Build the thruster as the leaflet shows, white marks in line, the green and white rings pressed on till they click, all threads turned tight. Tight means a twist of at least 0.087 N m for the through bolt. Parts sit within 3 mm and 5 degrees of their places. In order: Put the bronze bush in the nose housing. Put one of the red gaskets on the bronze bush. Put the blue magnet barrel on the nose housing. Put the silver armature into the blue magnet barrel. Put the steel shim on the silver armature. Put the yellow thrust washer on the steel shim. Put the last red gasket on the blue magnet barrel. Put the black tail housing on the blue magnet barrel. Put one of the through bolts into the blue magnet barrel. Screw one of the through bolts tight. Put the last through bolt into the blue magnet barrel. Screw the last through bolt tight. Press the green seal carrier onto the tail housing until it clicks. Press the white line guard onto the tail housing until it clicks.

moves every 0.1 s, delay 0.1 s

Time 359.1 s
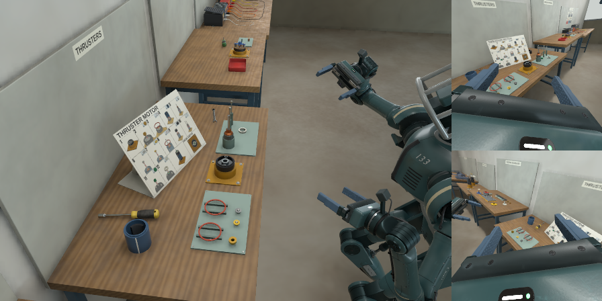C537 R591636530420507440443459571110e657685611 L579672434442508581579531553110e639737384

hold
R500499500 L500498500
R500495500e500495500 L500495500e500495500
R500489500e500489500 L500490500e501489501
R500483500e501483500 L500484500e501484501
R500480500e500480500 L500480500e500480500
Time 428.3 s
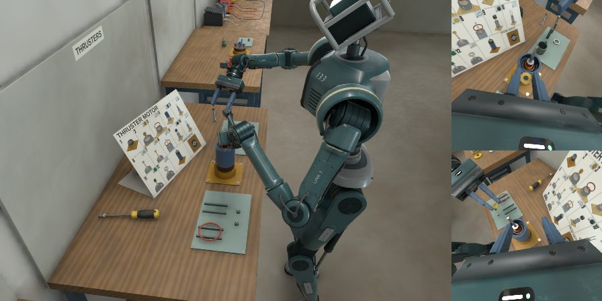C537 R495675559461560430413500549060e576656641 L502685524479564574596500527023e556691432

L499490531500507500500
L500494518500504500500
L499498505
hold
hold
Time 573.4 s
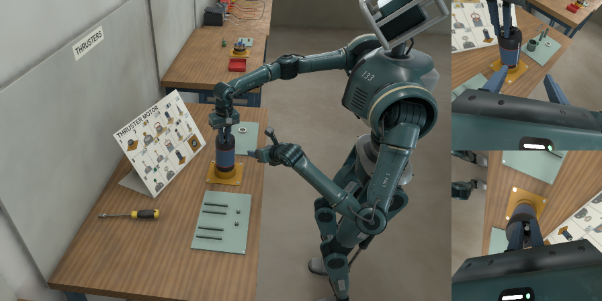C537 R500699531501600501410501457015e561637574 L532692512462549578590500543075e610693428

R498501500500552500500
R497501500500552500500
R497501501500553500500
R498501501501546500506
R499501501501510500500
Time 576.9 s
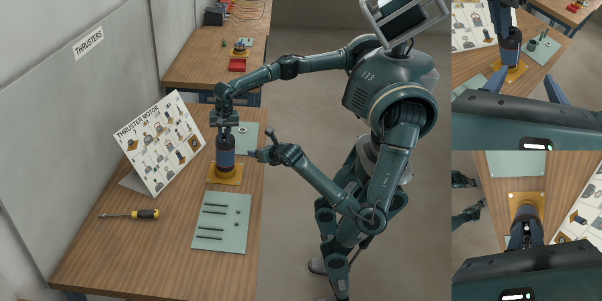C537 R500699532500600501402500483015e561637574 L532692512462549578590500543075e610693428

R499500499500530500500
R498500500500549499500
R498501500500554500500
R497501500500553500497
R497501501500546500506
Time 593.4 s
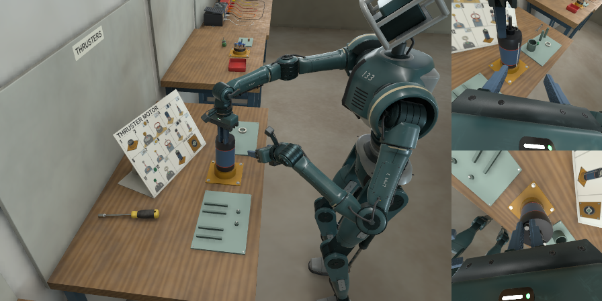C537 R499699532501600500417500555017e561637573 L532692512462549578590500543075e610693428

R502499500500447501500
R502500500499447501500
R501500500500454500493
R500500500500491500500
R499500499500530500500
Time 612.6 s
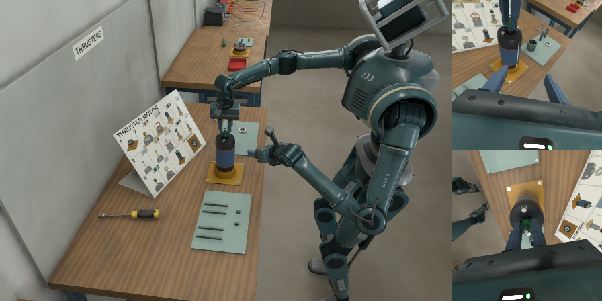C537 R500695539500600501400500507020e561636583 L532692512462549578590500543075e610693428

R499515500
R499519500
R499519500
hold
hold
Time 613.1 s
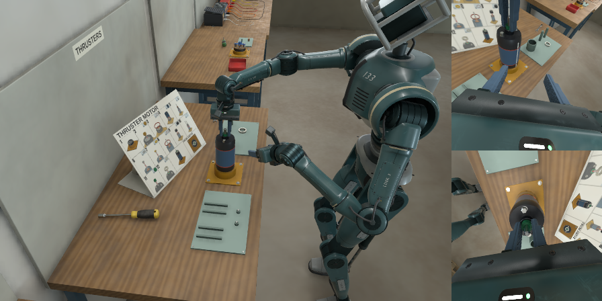C537 R500696539500600501400500507020e561636583 L533692512462549578590501543075e610693428

R500510500500500500500
R500504500
R500503500
hold
hold
hold
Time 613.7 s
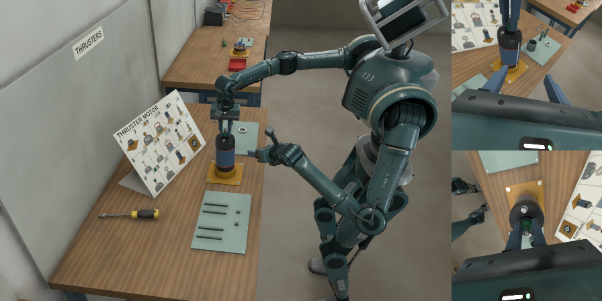C537 R500696539500600501400500507020e561636583 L532692512462549578590500543075e610693428

R500503500500500500509
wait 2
R500502500500500500509
R500500500
R500498500
hold
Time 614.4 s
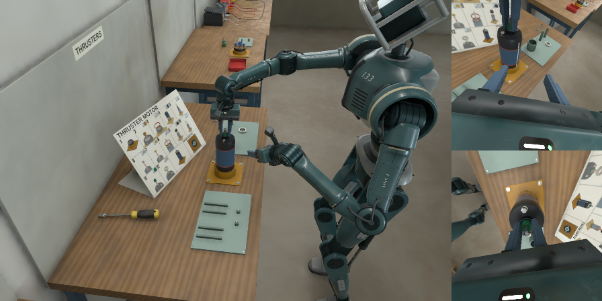C537 R500696539500600501400500507021e561636584 L532692512462549578590500543075e610693428

hold
hold
R500498500500500500512
hold
hold
hold
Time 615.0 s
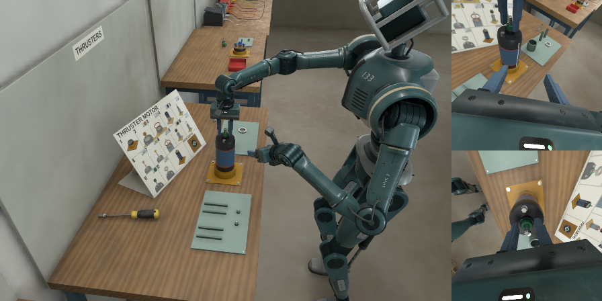C537 R500695539500600501400500507033e561636584 L532692512462549578590500543075e610693428

hold
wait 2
R500488500
R501476501
R505468509500501501500
R509471520500502500504
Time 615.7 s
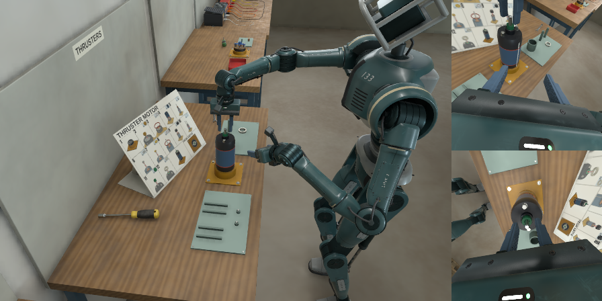C537 R501688540500600501400500507033e561633584 L532692512462549578590500543075e610693428

R512484535500503500500
R515500545500504500506
R515512549500505500500
R513518548500506499503
R512522547500506499500
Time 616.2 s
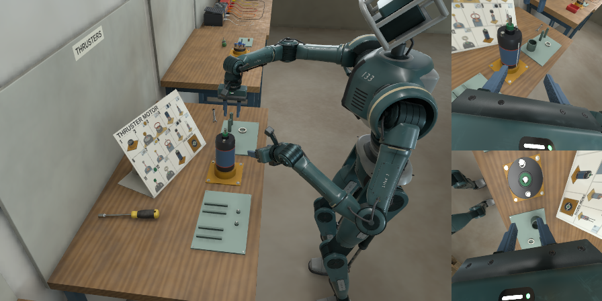C537 R508686561499600501401499514044e565632606 L532692512462549578590500543075e610693428

R512525546500506499503
R512528546500507500500
R511529544500507500500
R510531543500507500500
R510532542500507500505
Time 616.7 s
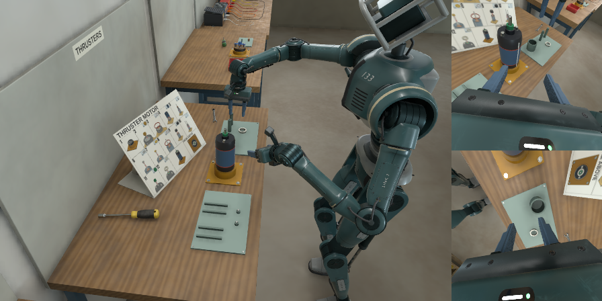C537 R514700585499600500404499526047e576638624 L532692512462549578590500543075e610693428

R509533540500508500500
R509535538500508500500
R509537537500509500500
R509539536501509500500
R508540533501509500500
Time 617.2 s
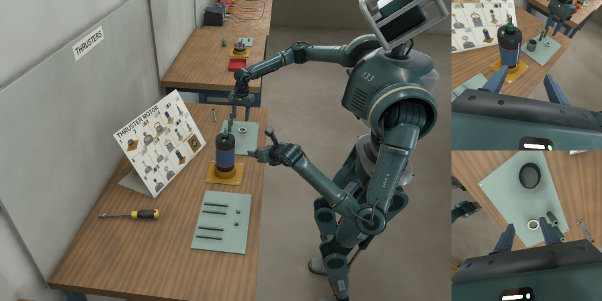C537 R519719606500600501409499541052e586645634 L532692512462549578590500543075e610693428

R507540529500509500500
R506534523500508500500
R504526516500507500500
R502514508
hold
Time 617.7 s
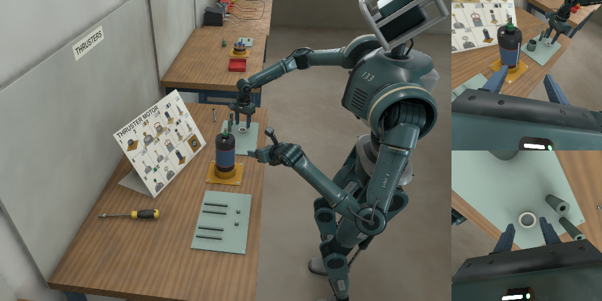C537 R523737619500600501416500554052e590652634 L532692512462549578590500543075e610693428

hold
hold
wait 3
R500508501500501500500
R500516502
R500518501
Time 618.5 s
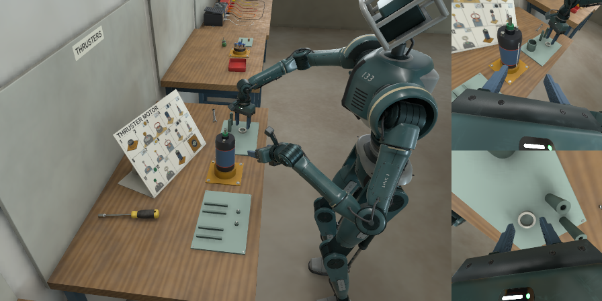C537 R523738619500600501416499554052e590653634 L532692512462549578590500543075e610693428

R500514500
R500508500
hold
hold
R500500499500500500460
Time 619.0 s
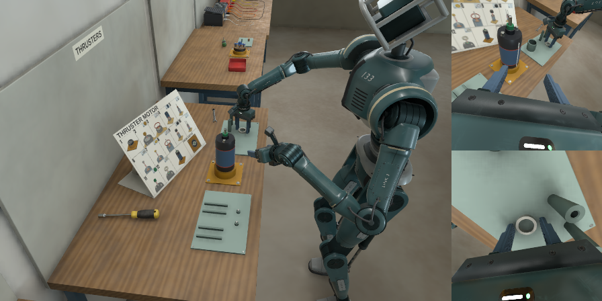C537 R523744620500600501416500554052e589656632 L532692512462549578590500543075e610693428

R500500500500500500460
R500500500500500500460
R500500500500500500490
R500500500500500500490
R500500500500500500490
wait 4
R500491499
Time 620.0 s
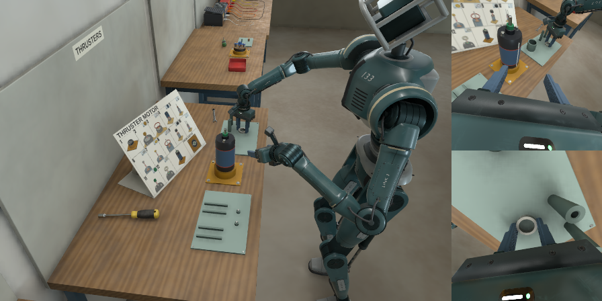C537 R523744619500600501416500554039e589656632 L532692512462549578590500543075e610693428

R499481498500499500500
R497471493500497500500
R495466487500494499500
R492460479500493499500
R490458475500493499500
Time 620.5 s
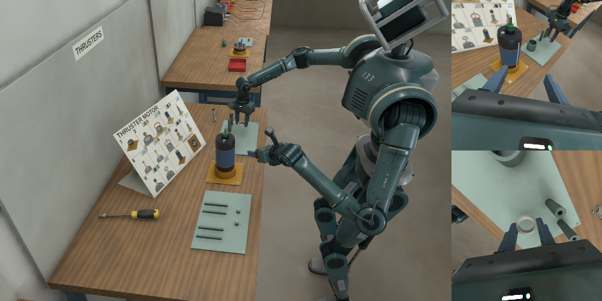C537 R521731615500600501413500549039e589651634 L532692512462549578590500543075e610693428

R488458471500493500500
R487460468500493500500
R487463466500494500500
R487464464500494500500
R487466463500494500500
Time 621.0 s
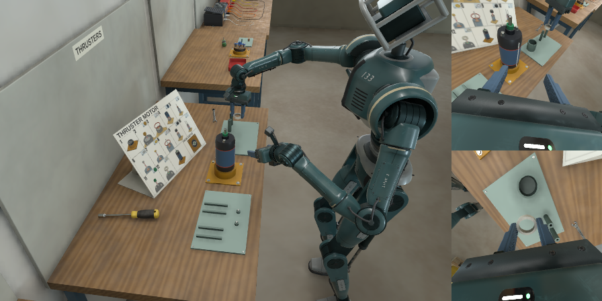C537 R514709599500600501408500538039e582643630 L532692512462549578590500543075e610693428

R487469461500495500500
R487471459500496500500
R487472457500495500500
R488475455500495500500
R488479454500496500500
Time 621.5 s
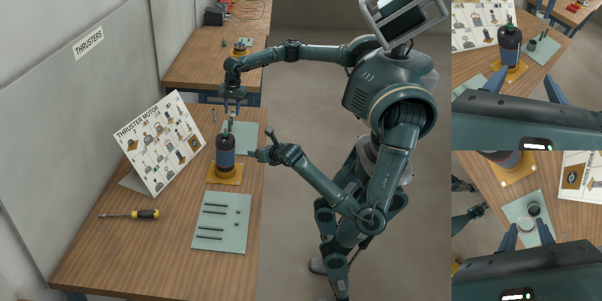C537 R507693577500600501404500529039e572637618 L532692512462549578590500543075e610693428

R489482452499496500500
R490485451499496500500
R491489450500496500500
R492494451500496500500
R494502458
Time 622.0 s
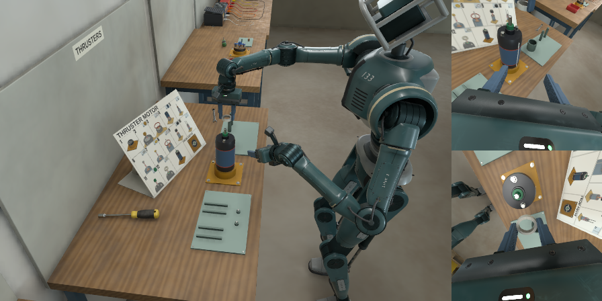C537 R502685550501600501402500522039e563632597 L532692512462550578590500543075e610693428

R496510470500498501500
R498518485
R499521496
R500515500
hold
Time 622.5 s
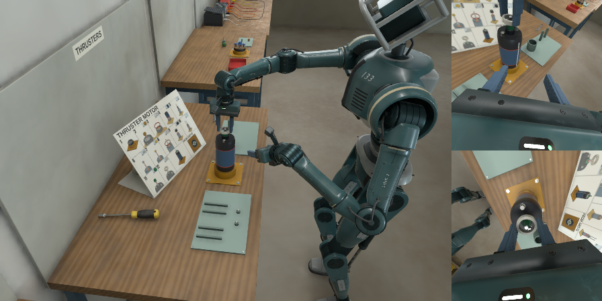C537 R500692539500600501402500519039e561634584 L532692512462549578590500543075e610693428

hold
hold
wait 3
R500503501
R501507501
R501510501
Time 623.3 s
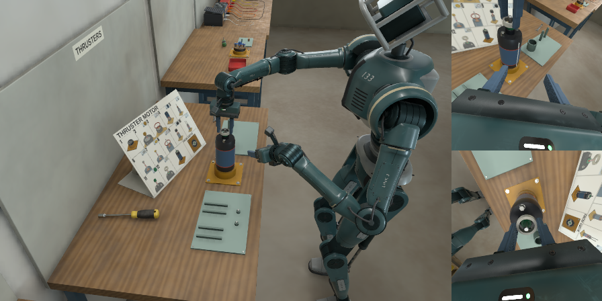C537 R500693540500600501402500520039e561635584 L532692512462549578590500543075e610693428

R500510500
R500507500
hold
hold
R500497499
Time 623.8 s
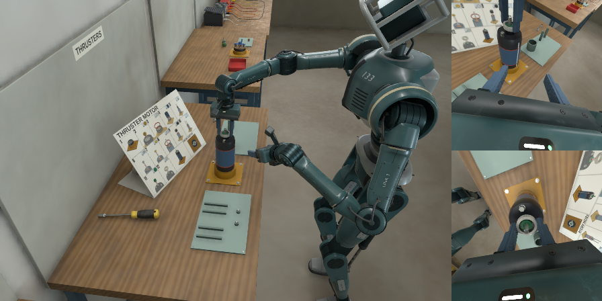C537 R501695540499600500402499519039e561637584 L532692512462549578590501543075e610693428

R500491499501500499500
R500490499
hold
hold
hold
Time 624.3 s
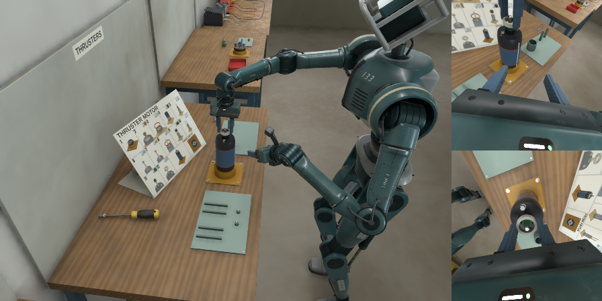C537 R501692540500600501402500519039e561635584 L532692512462549578590500543075e610693428

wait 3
R500503500
R499507500501500500500
R499510500
R500510500
hold
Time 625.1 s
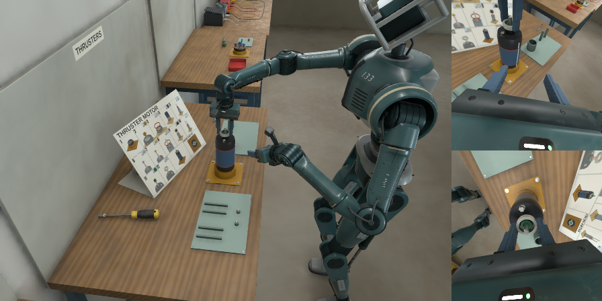C537 R500695540500600502402500520039e561636583 L532692512462549578590500543075e610693428

hold
hold
hold
R500505500
R500509500
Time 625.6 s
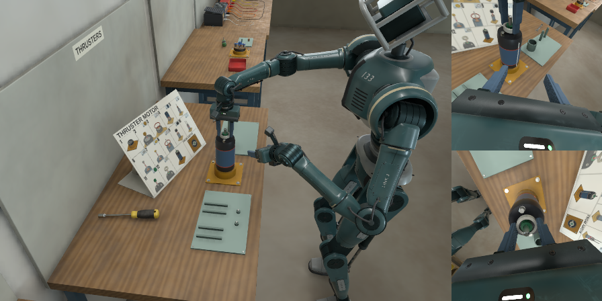C537 R500696540500600502402500519039e561637583 L532692512462549578590500543075e610693428

R499511500501500500500
R499510500
R500515501
R500518501
R500519501
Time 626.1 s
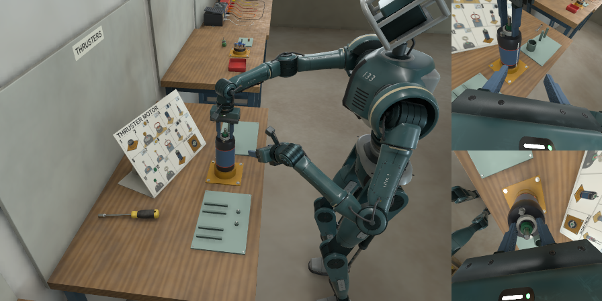C537 R500698540499600503402499519039e561638582 L533692512462549578590501543075e610693428

hold
hold
R500510500
R500504500500500500500
R500503500
hold
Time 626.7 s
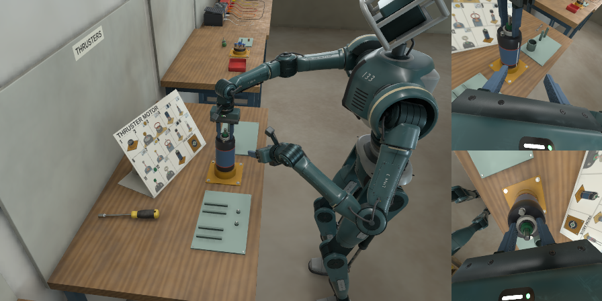C537 R501699539500600503402499519039e561638582 L532692512462549578590500543075e610693428

hold
hold
R500502500500500500509
hold
hold
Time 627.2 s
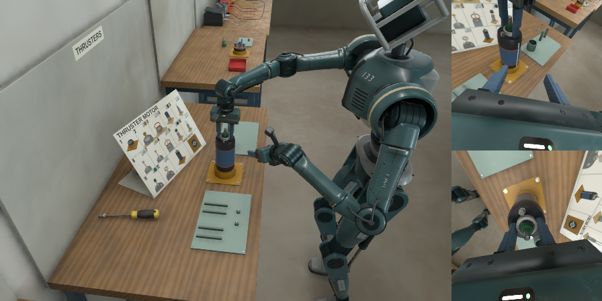C537 R501699539499600503402499519040e561638583 L532692512462549578590500543075e610693428

R500502500500500500509
R500500500
R500498500
hold
hold
hold
R500498500500500500512
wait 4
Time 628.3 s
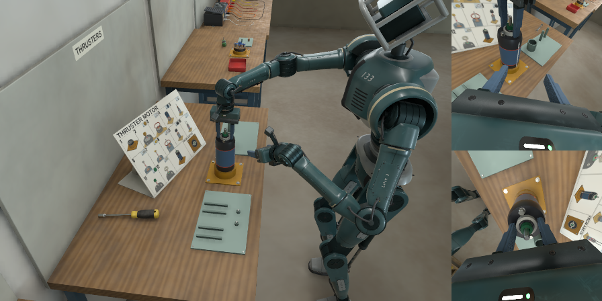C537 R500698540500600503402499519048e561638583 L532692512462549578590500543075e610693428

hold
hold
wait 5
R501488500
R501476500
R501469500496501501500
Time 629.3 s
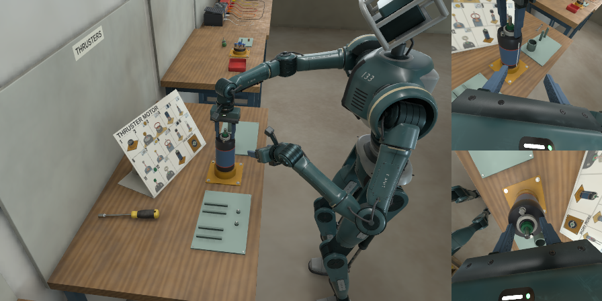C537 R501697539500600503402499519052e561637583 L532692512462549578590500543075e610693428

R501469500492502502500
R502474501488503504500
R504480502484503505503
R505483504482504505500
R507484506482504505500
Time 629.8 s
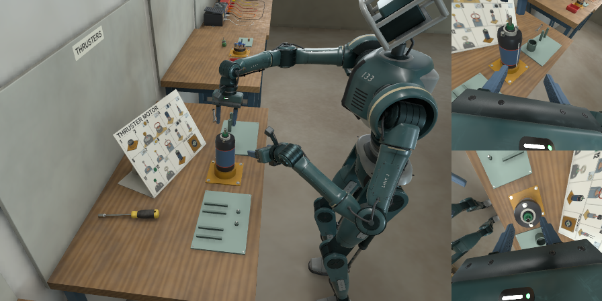C537 R502682540494599486403497523055e562633596 L532692512462549578590500543075e610693428

R509485508482504505500
R511486510482504505504
R513487514482504505500
R516488516482504505500
R520488519482503505500
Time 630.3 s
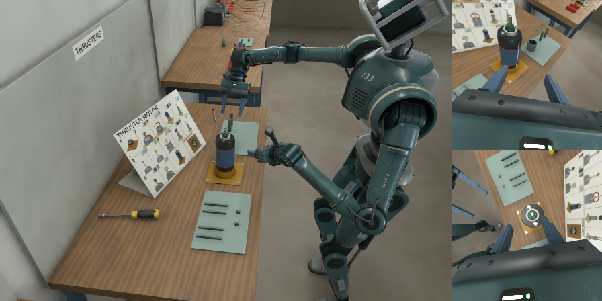C537 R507674545482588455405497532059e572639618 L532692512462549578590500543075e610693428

R523488521483503505500
R522489521485503504500
R519492517488502503500
R511496510493501502500
hold
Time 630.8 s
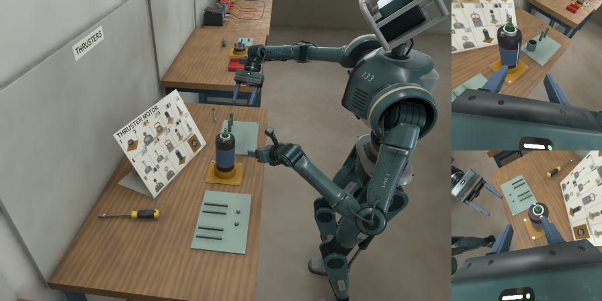C537 R518668555472569433407499538059e591646637 L532692512462549578590500543075e610693428

hold
hold
hold
R500500500
hold
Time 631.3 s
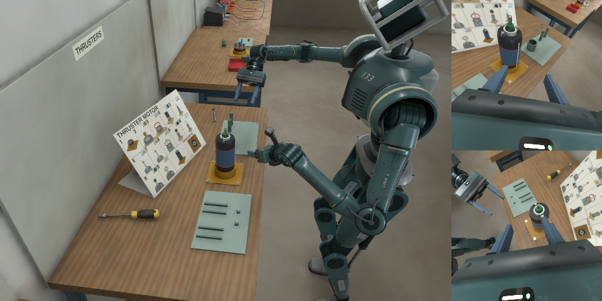C537 R519668556472567432408500538059e592647638 L532692512462549578590500543075e610693428

hold
hold
hold
hold
hold
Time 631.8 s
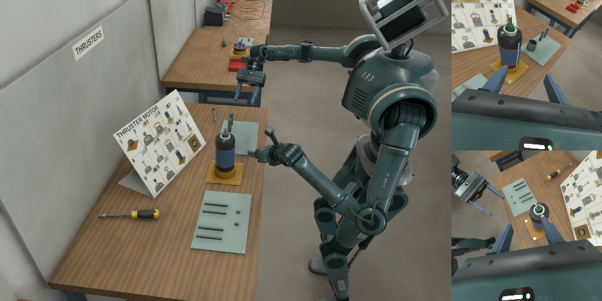C537 R519668556472568432408500538059e592646638 L532692512462549578590500543075e610693428

done
